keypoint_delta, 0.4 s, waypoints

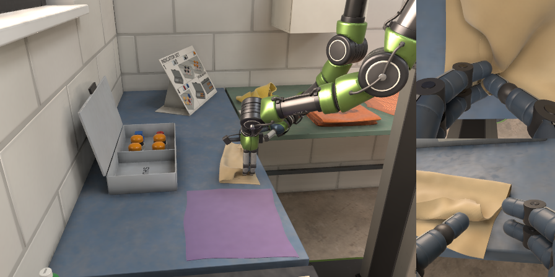R 165 557 1258, -92 33 -23, -24 0 97, 31, tips 0 -24 145, 12 23 146, -12 24 147. L 126 567 1011, 0 100 0, 1 0 100, 0, tips 0 7 146, 12 -3 147, -12 -3 147. Base. Camera 594, 0 41 91, 100 1 0

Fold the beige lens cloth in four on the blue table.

R515475504506527513511527505t500499500i500499500m500500500 L500500500500500505500500496t500473483i500522487m500522487 B500500500
